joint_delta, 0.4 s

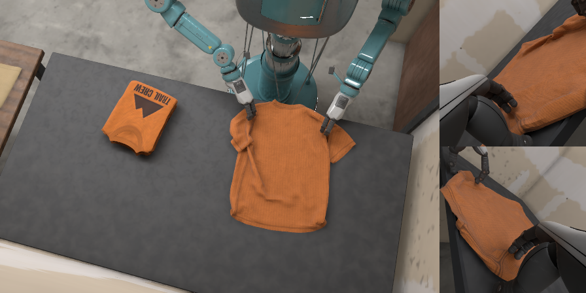R joints 30 43 -81 104 -13 -32 64, 371 -90 27, 20 16 -97, 76 59 26, 52, tips 15 13 124, 21 81 125, 4 80 125. L joints -16 22 -15 109 8 -33 9, 372 203 28, 25 -7 -97, -93 25 -26, 52, tips 15 -13 124, 21 -81 125, 4 -80 125. Torso joints 438. Base. Camera 1003 -26 1528, -30 -8 -95, -21 98 -2

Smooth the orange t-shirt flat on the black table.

R533549470570538478486499t500500500i500501500 L472521517568507456508501t500501500i500500500m500500500 B500500500
